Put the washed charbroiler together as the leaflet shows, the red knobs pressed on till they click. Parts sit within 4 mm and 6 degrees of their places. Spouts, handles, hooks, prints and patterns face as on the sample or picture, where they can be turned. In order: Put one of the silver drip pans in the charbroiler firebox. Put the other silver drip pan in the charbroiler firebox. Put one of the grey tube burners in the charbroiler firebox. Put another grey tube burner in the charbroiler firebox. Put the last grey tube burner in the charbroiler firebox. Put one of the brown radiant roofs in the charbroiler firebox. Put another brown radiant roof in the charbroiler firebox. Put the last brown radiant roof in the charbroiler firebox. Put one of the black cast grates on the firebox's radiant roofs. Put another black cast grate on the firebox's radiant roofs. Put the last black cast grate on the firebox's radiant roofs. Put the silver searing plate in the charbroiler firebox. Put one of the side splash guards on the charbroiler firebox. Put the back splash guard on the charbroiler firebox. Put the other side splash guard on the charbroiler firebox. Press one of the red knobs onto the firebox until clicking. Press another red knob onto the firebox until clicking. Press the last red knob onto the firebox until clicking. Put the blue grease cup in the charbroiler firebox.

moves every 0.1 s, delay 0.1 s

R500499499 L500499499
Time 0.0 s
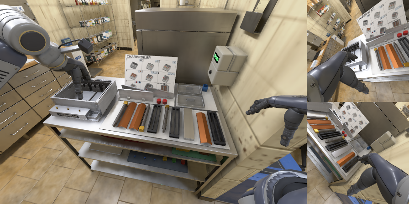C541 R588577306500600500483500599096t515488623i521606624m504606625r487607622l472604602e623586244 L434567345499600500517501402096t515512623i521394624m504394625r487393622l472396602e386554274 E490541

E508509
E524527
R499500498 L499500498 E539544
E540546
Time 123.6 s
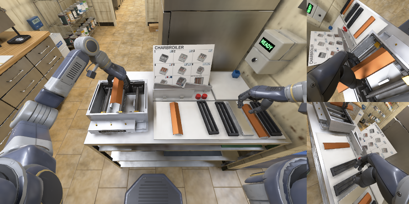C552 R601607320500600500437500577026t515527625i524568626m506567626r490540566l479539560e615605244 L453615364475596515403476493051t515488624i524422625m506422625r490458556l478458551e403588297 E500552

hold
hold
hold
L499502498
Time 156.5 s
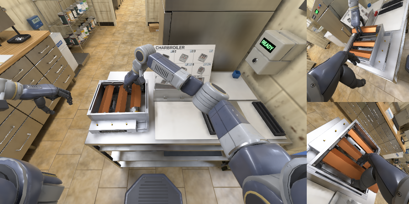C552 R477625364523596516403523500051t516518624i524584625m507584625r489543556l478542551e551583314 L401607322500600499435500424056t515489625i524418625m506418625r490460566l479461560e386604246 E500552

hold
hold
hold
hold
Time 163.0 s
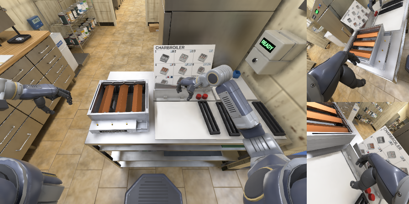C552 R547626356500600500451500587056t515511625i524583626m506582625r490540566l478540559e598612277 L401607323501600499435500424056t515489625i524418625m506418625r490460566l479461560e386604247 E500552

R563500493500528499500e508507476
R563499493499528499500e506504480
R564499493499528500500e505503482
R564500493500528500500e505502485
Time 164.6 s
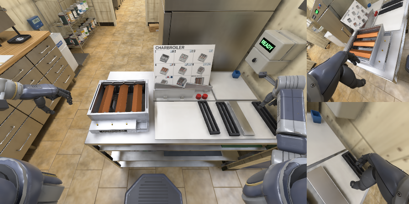C552 R659636345500600500595501533056t515511625i524583626m506582625r490540566l479539560e610608264 L400607323500600499435500424056t515489625i524418625m506418625r490460566l479461560e385604247 E500552

R542536495500519499500
R526523497501512499500
R512511499501506499500
R503503500
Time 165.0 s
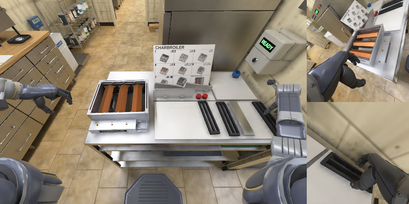C552 R678652342499600500600501504056t515511625i524583626m506582625r490540566l479539560e610601273 L400606323500600499435500424056t515489625i524418625m506418625r490460566l479461560e385604247 E500552

hold
R499500499
hold
hold
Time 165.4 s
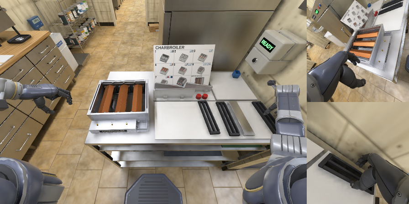C552 R679653342500600500600500502056t515511625i524583626m506582625r490540566l479539560e610600275 L400606323500600499435500424056t515489625i524418625m506418625r490460566l479461560e385604247 E500552

hold
hold
R498500499
R498500500
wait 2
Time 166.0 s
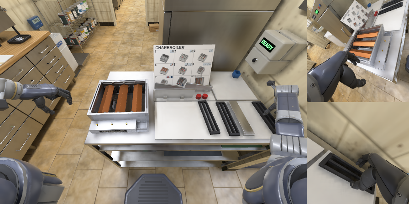C552 R679653343500600500600500502056t515511625i524583626m506582625r490540566l479539560e610601274 L400606323500600499435500424056t515489625i524418625m506418625r490460566l479461560e385604247 E500552

hold
R499501498t500497500i500503500m500503500
R499504497
R499507497500499500500
R499508498m500501500
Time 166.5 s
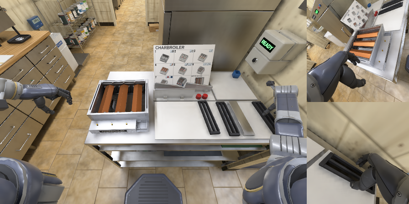C552 R678654342500600500600500502060t515509625i524585626m506584625r490540566l479539560e609601274 L400606323500600499435500424056t515489625i524418625m506418625r490460566l479461560e385604247 E500552

R499509498
R499510499
R500508499
R500505499
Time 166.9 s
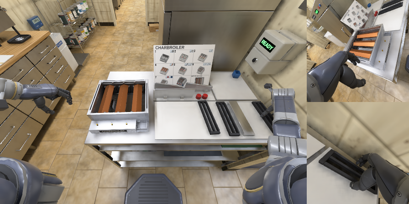C552 R678658342500600500600500503062t515508625i524585626m506585625r490540566l479539560e609602274 L400606323500600499435500424056t515489625i524418625m506418625r490460566l479461560e385604247 E500552

hold
R499500499
hold
hold
Rt500504500i500495500m500495500
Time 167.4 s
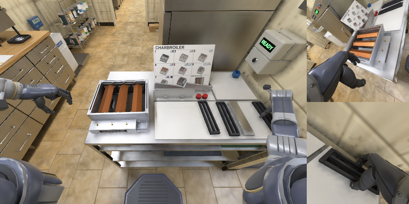C552 R678660342500600500600500503062t515508625i524585626m506585625r490540566l479539560e608602275 L400606323500600499435500424056t515489625i524418625m506418625r490460566l479461560e385604247 E500552

hold
Ri500495500m500495500
Rt500504500i499500500m501500500
Rm500501500
Rt500506499i500496499m500496499
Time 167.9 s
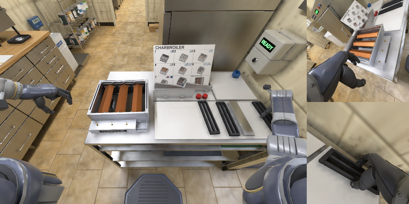C552 R678660342500600500600500503054t515513625i523582626m507582625r490540566l479539560e608602275 L400606323500600499435500424056t515489625i524418625m506418625r490460566l479461560e385604247 E500552

Rt502524495i499486498m499486497r500500498l500500498
Rt504540488i498477496m499478494r500500497
Rt504545484i498475495m499476492r500500497l501500497
Rt505546483i498474494m499474492r500500497
Rt505546483i498474494r500500497l501501497
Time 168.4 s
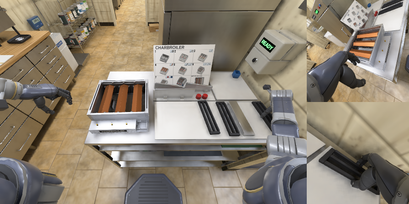C552 R678660342500600500600500503049t515515624i523580625m506580625r490540563l479539557e608602275 L400606323500600499435500424056t515489625i524418625m506418625r490460566l479461560e385604247 E500552

Rr500500497
Rt505546483r500500497l500500498
Rr500501497l500500498
hold
